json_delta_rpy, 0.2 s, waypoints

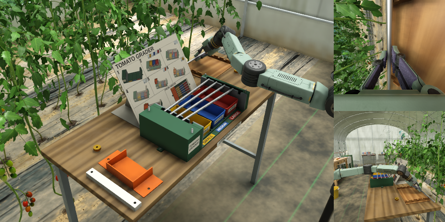R 1026 -170 47, 67 0 -74, -74 0 -67, 11. Base. Camera 43 1311 957, 51 -62 -59, -77 -63 0

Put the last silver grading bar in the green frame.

{"arm": {"position": {"x": -4.9, "y": 1.6, "z": 49.4}, "rotation": {"roll": 0.2, "pitch": 0.2, "yaw": -0.2}, "grip": 0.00}, "base": {"forward": 0.0, "left": 0.2, "turn_left": 0.0}}
